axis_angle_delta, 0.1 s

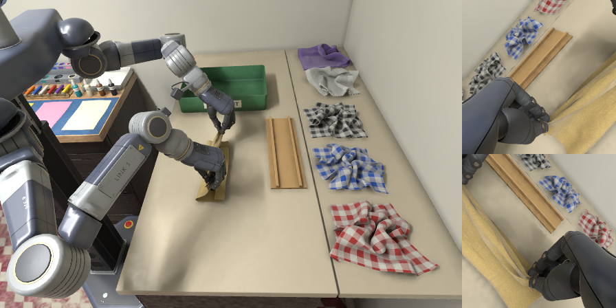R 490 -136 67, -3 -1 -100, 97 26 -3, 0, tips 14 38 125, 21 50 126, 4 50 125, -13 47 122, -28 48 109. L 508 64 70, -3 0 -100, -97 26 3, 0, tips 14 -41 125, 21 -51 126, 2 -50 125, -13 -47 122, -28 -49 109. Base. Camera 602 -637 641, -7 71 -70, 100 4 -7

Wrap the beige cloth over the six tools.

right position: 0.1 -0.1 0.0; rotation: 0.07 0.99 0.09 0.1; thumb: 0.6 4.0 -2.2; index: -0.3 -2.3 -1.2; middle: 0.1 -1.0 -0.6; ring: 0.0 0.0 0.0; little: 0.0 0.0 0.0
left position: 0.1 0.1 0.0; rotation: 0.65 -0.71 0.25 0.1; thumb: 0.7 -4.0 -2.3; index: -0.4 2.4 -1.2; middle: 0.3 1.0 -0.6; ring: 0.0 -0.1 0.0; little: 0.0 0.0 0.0
base: 0.0 0.0 0.0
